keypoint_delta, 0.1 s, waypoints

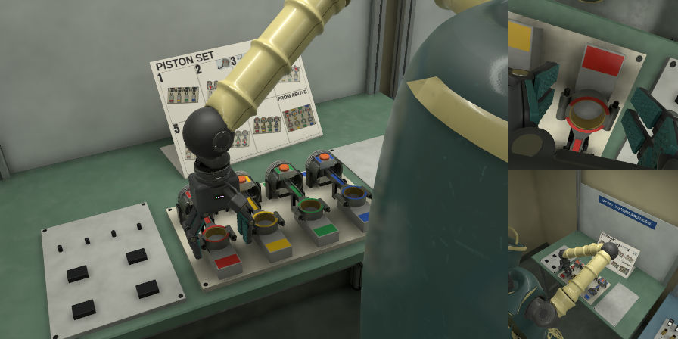R -97 622 758, 0 100 0, -93 0 -38, 88. Base. Camera 675, -3 52 85, 100 5 0

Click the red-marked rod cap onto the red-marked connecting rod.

R499474500501500499502501498 B500500500
